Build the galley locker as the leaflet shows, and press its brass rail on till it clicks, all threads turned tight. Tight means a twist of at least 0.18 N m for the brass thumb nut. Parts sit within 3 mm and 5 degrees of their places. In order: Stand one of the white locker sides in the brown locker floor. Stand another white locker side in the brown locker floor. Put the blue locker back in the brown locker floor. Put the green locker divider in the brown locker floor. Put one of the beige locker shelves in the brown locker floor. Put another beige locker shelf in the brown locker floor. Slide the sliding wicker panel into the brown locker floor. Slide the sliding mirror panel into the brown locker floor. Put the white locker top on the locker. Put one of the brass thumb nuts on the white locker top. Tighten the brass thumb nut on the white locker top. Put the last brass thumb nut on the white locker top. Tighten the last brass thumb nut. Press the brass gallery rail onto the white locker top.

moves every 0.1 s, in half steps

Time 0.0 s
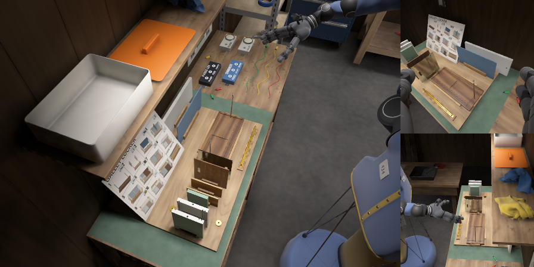C552 R573718537418550473476513596152t500408677i515590678m485590678e744636523

R500498498t500501500i500499500m500499500
R500492498t500509500i500491500m500491500
R500484496t500512500i500488500m500488500
R500484496t500511499i500489499m500489499
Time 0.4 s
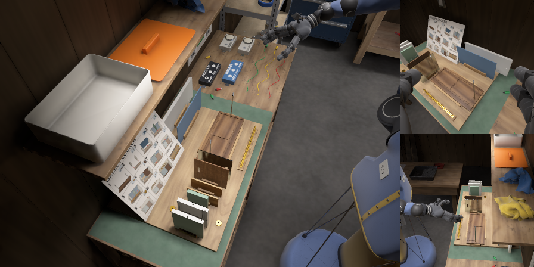C552 R573716537418550473476513596138t500419677i515579679m485579679e744636523

Rt500508499i500490499m500490499
Rt500506500i500489500m500489500
Rt500506500i500488500m500488500
Rt500506500i500488500m500488500
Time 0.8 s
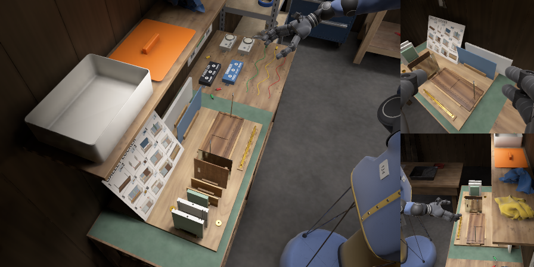C552 R573716537418550473476513596115t500428677i515565678m485565678e744636523

Rt500507500i500488500m500488500
R500496496t500508500i500488500m500488500
R500494494t500509500i500488500m500488500
Rt500509500i500488500m500488500
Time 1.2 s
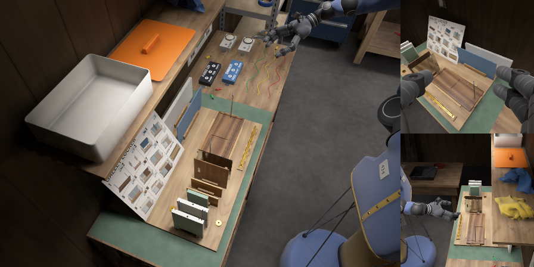C552 R573715537418550473476513596090t500438677i515550678m485550678e744635523

Rt500509500i500488500m500488500
Rt500510500i500488500m500488500
Rt500510500i500488500m500488500
Rt500511500i500488500m500488500
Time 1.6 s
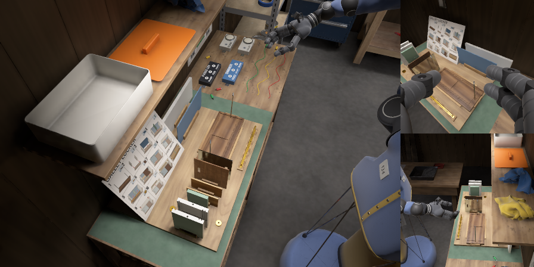C552 R573715537418550473476513596064t500450677i515536678m485536678e744635522

R500494496t500512500i500488500m500488500
R500486496t500512500i500489500m500489500e498494504
R500474498t500512500i500495500m500495500e498480504
R502462498t500512500i500496500m500496500e498468506
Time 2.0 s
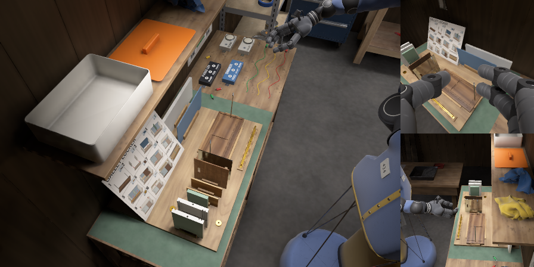C552 R573712537418550473476513596038t500465677i515525678m485525678e744633522

R502450496t500513500e500462504
R500444496t500505499i500494499m500494499e500460502
R500450498t500512495i500488496m500488496e498462504
R500456498t500503499i500499499m500499499e498464506
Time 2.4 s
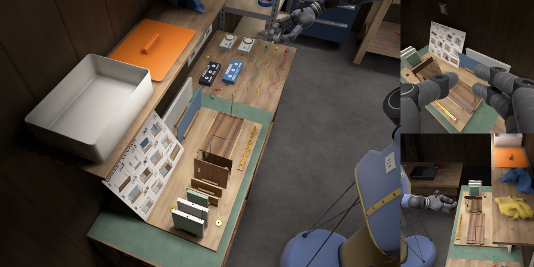C552 R573701537418550473476513596016t500478674i515516676m485516676e745624522

R500456498t500500501i500505501m500505501e498464506
R500454498i500507502m500507502e498464506
R500454498e498462506
R500454496e498462506
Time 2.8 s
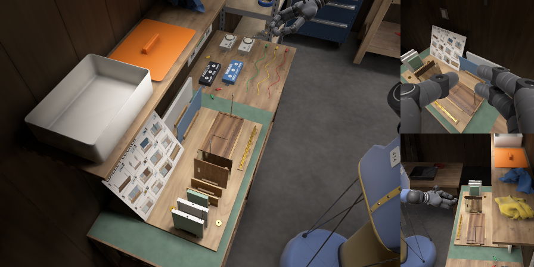C552 R573692537418550473476513596025t500475676i515523678m485523678e745615522

R500456496e498462506
R500456496e498462506
R500456498e498462506
R500456498e498464506
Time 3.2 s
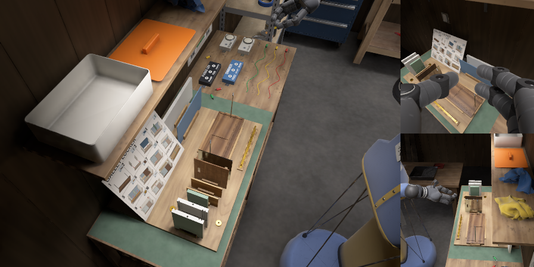C552 R573684537418550473476513596025t500475676i515523678m485523678e745606522

R500456496e498464506
R500456496e498464506
R500462496e498466508
R500474498e495470512
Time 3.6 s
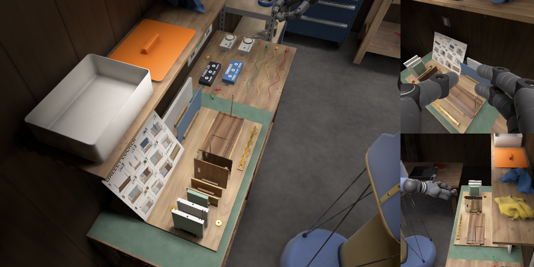C552 R573676537418550473476513596025t500475676i515523678m485523678e745597522

R500486498
hold
hold
hold
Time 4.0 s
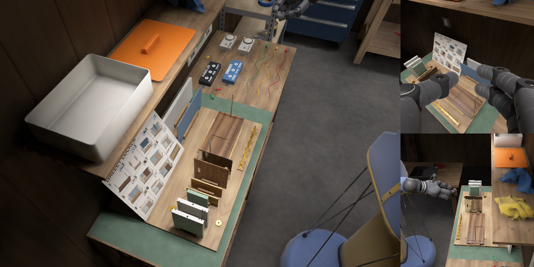C552 R573675537418550473476513596025t500475676i515523678m485523678e745595522

hold
hold
B502506493
B506518480
B510532465
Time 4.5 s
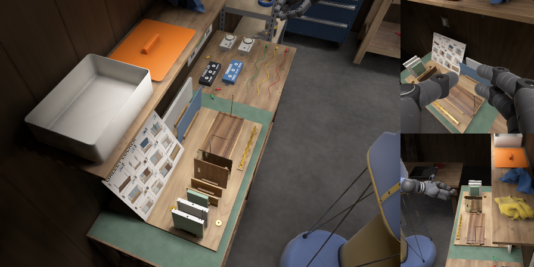C552 R576676538417550474478514597025t500475676i515523678m485523678e747595518

B514543452
B518552441
B520557435
B520559434
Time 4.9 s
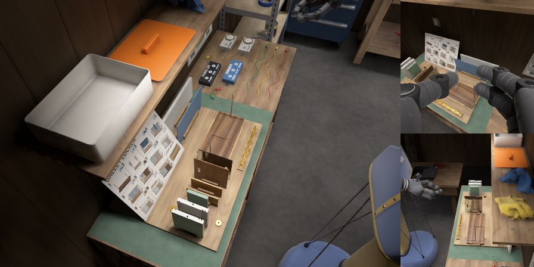C552 R596674531414550488494513599025t500475676i515523678m485523678e761595486

B519557437
B517551444
B514541454
B509528468
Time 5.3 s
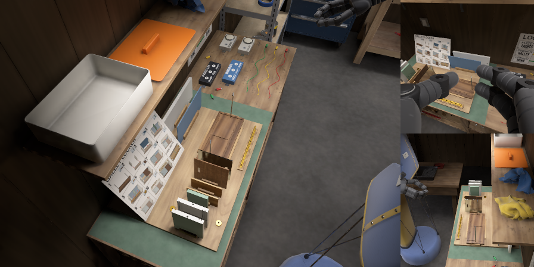C552 R613675524414550502510513599025t500475676i515523678m485523678e770595453

B504514484
hold
hold
hold
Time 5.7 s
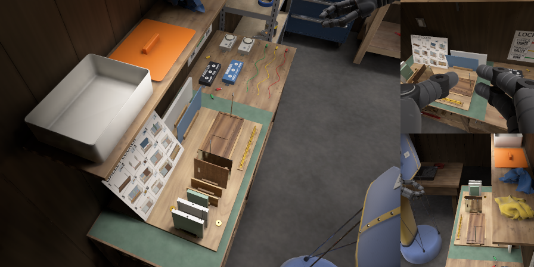C552 R617675525414550505513514598025t500475676i515523678m485523678e771596447

hold
hold
hold
hold
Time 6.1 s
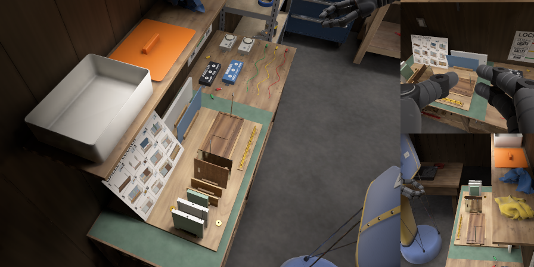C552 R616675523414550505513513598025t500475676i515523678m485523678e771595447

hold
hold
hold
R498498494
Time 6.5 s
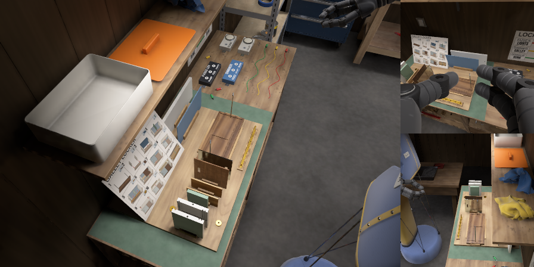C552 R617675524414550504513513598025t500475676i515523678m485523678e771595447

R496498494498500500500
R496500496496502500500
R496504498496502500500
R496506498496502502500
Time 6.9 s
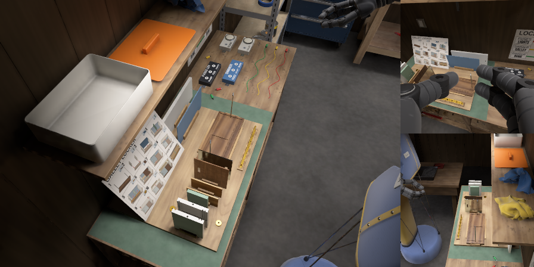C552 R616676523414550504514515598025t500475676i515523678m485523678e771595448

R494506498494502502500
R492508496492504502500e503522518
R490510496490504501500e505524520
R490512496490504501500e503524522
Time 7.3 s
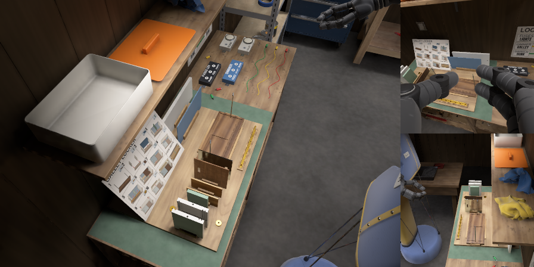C552 R615678523413549503516521596025t500475676i515523678m485523678e771599450

R490514496488504501500e501522522
R488514493488504501500e503526522
R486516493486506501500e503528524
R486516495486506501500e501530526
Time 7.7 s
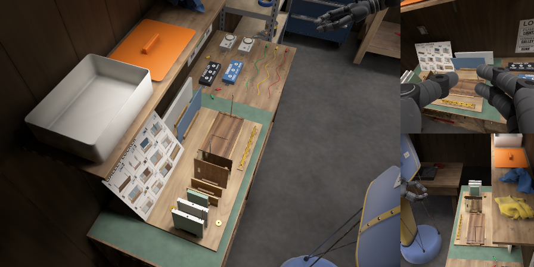C552 R613681523413548502519530594025t500475676i515523678m485523678e772603454

R486518493484506501500e501530526
R482520491482506501500e498532530
R480522491482506501500e498534532
R478524491480506501500e498538534
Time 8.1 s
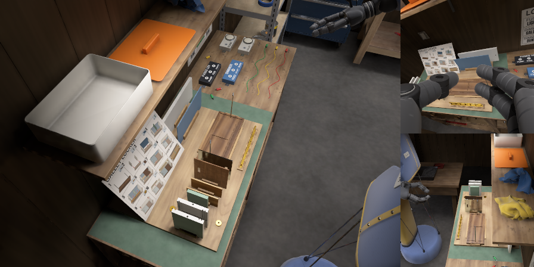C552 R609686522412548499522542588025t500475676i515523678m485523678e772609459

R478524491480506501500e498538532
R479524489478506501500e496538532
R477526487478508501500e494540534
R473526485476508501500e494542536
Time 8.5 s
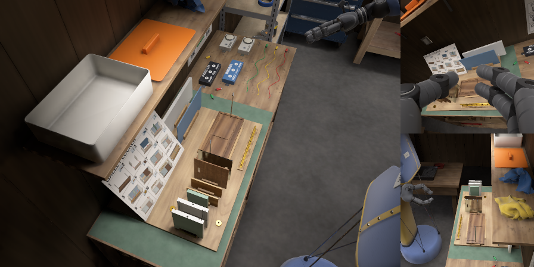C552 R605692520411546496526556579025t500475676i515523678m485523678e771617466

R471526483476506501500e490542538
R469528482474506499500e488544537
R467528482474508499500e488546537
R465528478474508499500e486546537
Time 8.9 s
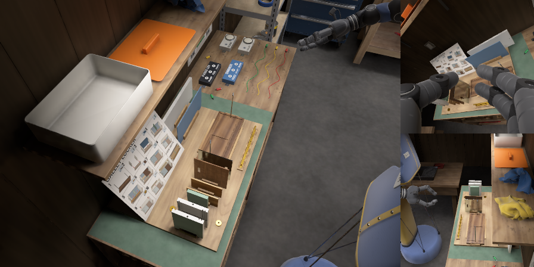C552 R598698517411545492530569566025t500475676i515523678m485523678e769625473

R463528476472506499500e484546539
R463530474470506498500e478548541
R459530472470506496500e478548541
R457528470472506497500e476548541
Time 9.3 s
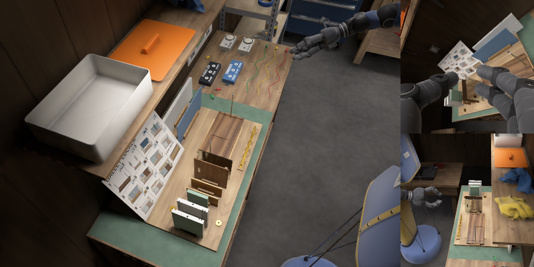C552 R590705513411544487533581548025t500475676i515523678m485523678e765635482

R458530468470506496500e476548539
R456528464468506496500e474548539
R454528462468506494500e466550540
R452526460470506492500e464546540
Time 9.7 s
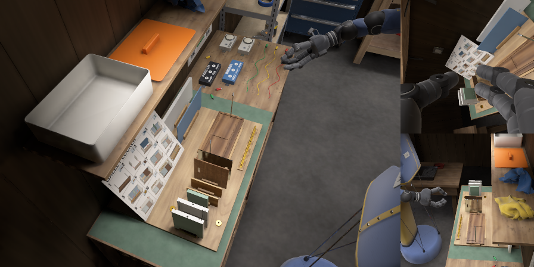C552 R581712506412543481537589527025t500475676i515523678m485523678e759645491

R450526455470506492500e460546540
R450524451468504492500e462546538
R448524449468504492500e458546538
R448522449468504490500e452544538
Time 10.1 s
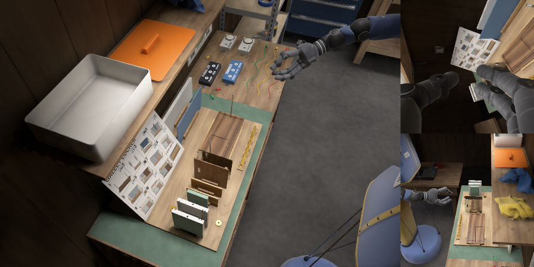C552 R570718497413542474542590505025t500475676i515523678m485523678e750655499

R447522445469504488500e450544538
R447520443469504488500
R447520439469504486500
R447516437469504486500
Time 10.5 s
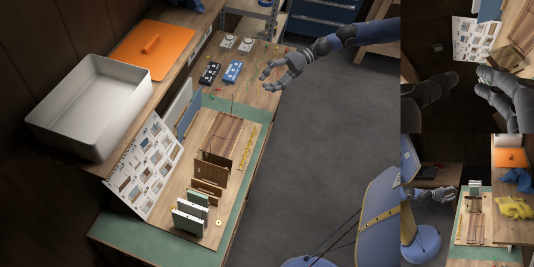C552 R558723486416542467550585483025t500475676i515523678m485523678e739664507

R449516433471502487500
R449516431471502485500
R449514429471502483500
R450512427473502483500e430528529
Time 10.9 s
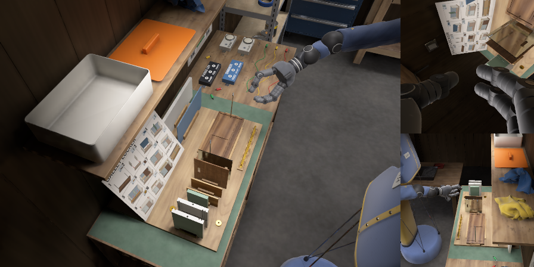C552 R547727472420543459558573464025t500475676i515523678m485523678e724673515

R452510425473502483500
R454510422475504481500e425518526
R456512420475502479500e421516524
R452504411475504477500e411514524
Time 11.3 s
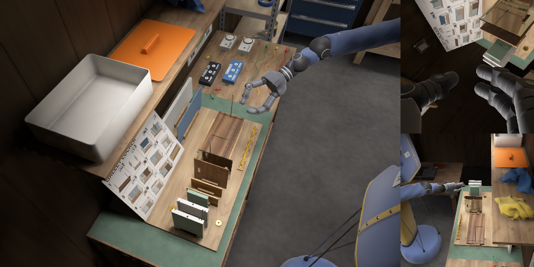C552 R538730459424545453565559452025t500475676i515523678m485523678e710677520

R447506399473502473500e397514525
R451508405475502475500e403508519
R462508418479504477500e417510512
R468504416481504477500e419504510
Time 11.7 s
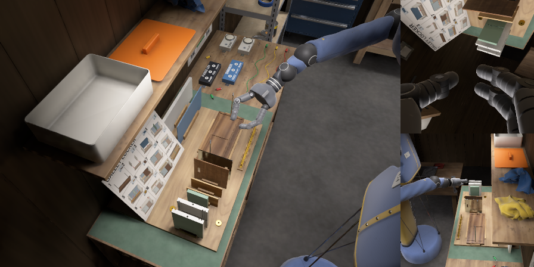C552 R528732440431548446572536441025t500475676i515523678m485523678e689680524

R472502416483502475500e414502508
R472502416485502475500e414498506
R474504415487504475500e410496501
R476504415487504475500e414490500
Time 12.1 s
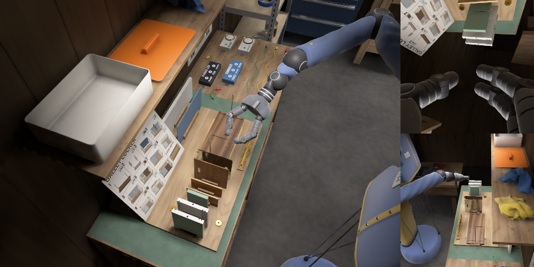C552 R522733423439553441575516436025t500475676i515523678m485523678e669680525

R478504417489506475500e412492496
R482502419491506476500e410488491
R486502421493506476500e412480490
R488504421493506476500e415476488
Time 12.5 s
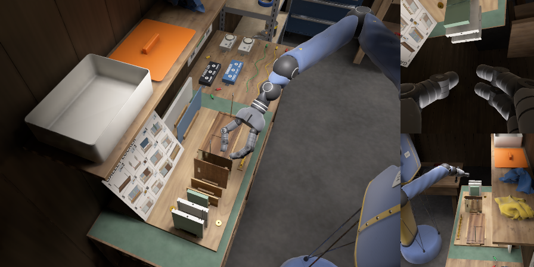C552 R517735407446559440573498432025t500475676i515523678m485523678e649677524

R492506423495508476500e413476484
R492504425497508476500
R494504428497508476500
R498508430499508476500e419468476
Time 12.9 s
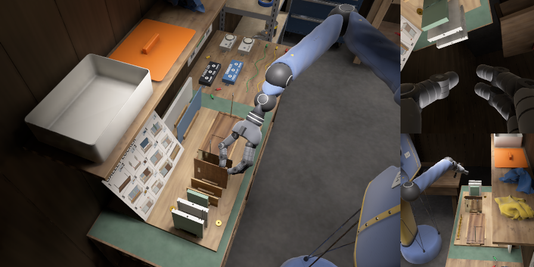C552 R515737392454565440568482428025t500475676i515523678m485523678e630673520

R499506434501510478500e419454470
R499504436503510480500e422458468
R503508438503512480500e424462464
R503508442505512480500e428464466
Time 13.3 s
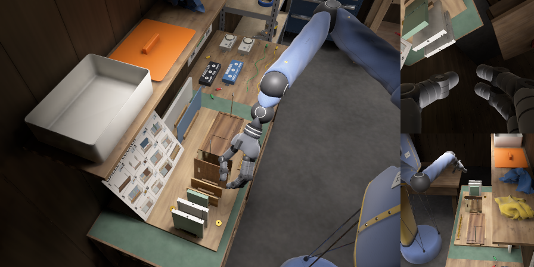C552 R515739379459572444558473423025t500475676i515523678m485523678e612663513

R505508446505512480500e432462465
R505508448507514482500e432458461
R506510452507514484500e436458457
R506510454507514484500e438458455
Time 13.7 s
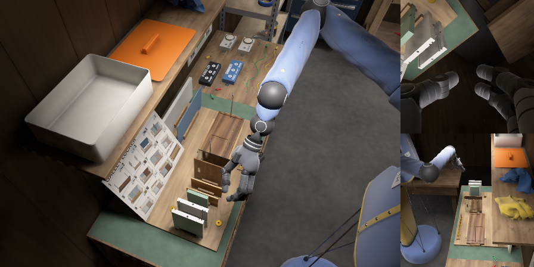C552 R516741369464579450547469417025t500475676i515523678m485523678e597655504

R506508458509514486500e440456453
R508510460509516488500e442454449
R508510462509516488500e446456449
R508510466511516489500e448460451
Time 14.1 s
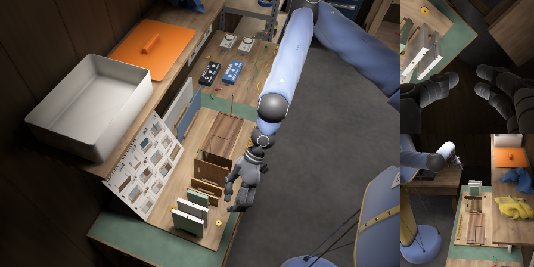C552 R517744361467585458534470411025t500475676i515523678m485523678e584645494

R507508472510516491500e451462445
R507508472510516493500e455458446
R507508474510516495500e459456446
R507510478510516495500e461456444
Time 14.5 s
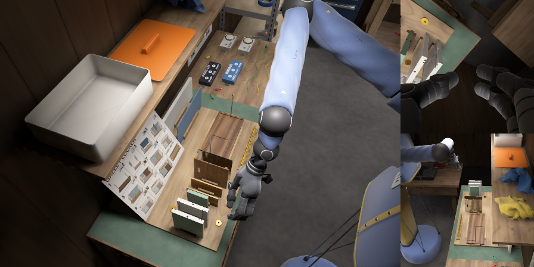C552 R518746356467589468522474406025t500475676i515523678m485523678e573636482

R505508480510516497500e463460444
R505508482510516497500e465462442
R505508486510516499500e469464442
R505506488510516501500e473462445
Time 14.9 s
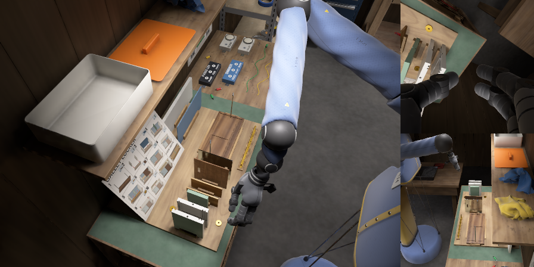C552 R518749354466592478510481402025t500475676i515523678m485523678e565627469

R505504488510516501500e473466443
R504504490510516501500e473470441
R503504490510516501500e475470443
R500504492510514503500e479468445
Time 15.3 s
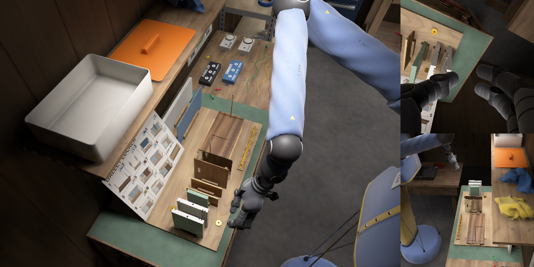C552 R519750352464593488499487401025t500475676i515523678m485523678e560619456

R500504494508514504500e483470445
R502502494508514504500
R502500496508514504500e485474447
R500500498508514504500
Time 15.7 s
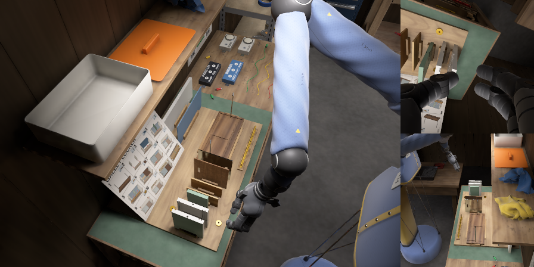C552 R519751352461592497489492401025t500475676i515523678m485523678e556613444

R500500498508512504500e489476449
R498500498508512506500
R498498498506512506500e492476452
R500500498506510506500
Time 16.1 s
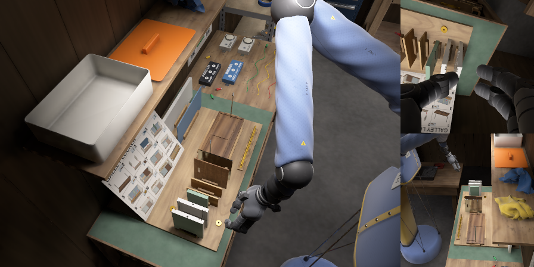C552 R518751353457590505480496402025t500475676i515523678m485523678e553608433

R498498500506510506500e494482458
R500498500506510506500
R498496500506508506500e494486460
R498498500506508506500
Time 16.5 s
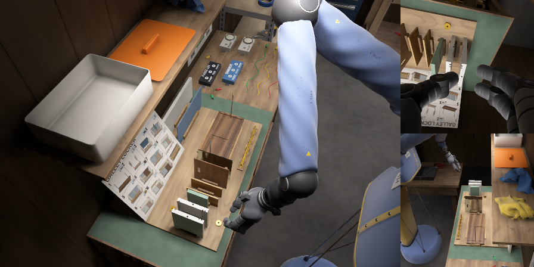C552 R517751353454588511474498403025t500475676i515523678m485523678e552604424

R498498500504508506500e496488464
R500498498504508506500
R498494498504506506500
R498496500504506506500e497494474
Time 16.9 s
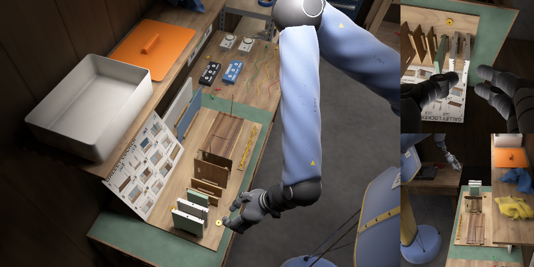C552 R517751354451586516469500405025t500475676i515523678m485523678e551601416

R498496500504506504500
R500496500502504504500e501492478
R500496500502504504500
R500496500502504504500
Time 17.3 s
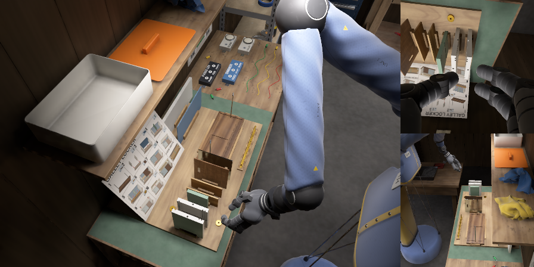C552 R516750355449584519466500406025t500475676i515523678m485523678e551599411

R500496498502504504500
hold
R500498498502502502500
R498498498502502502500e501496488
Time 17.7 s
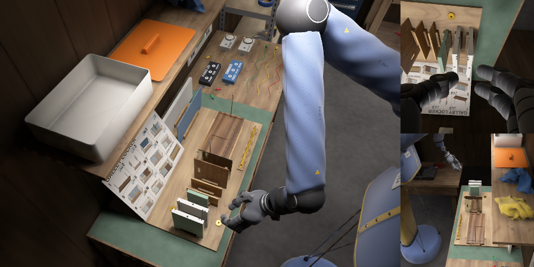C552 R516750355447582521464500407025t500475676i515523678m485523678e551599408

R500498498502502502500
hold
R502498496
hold
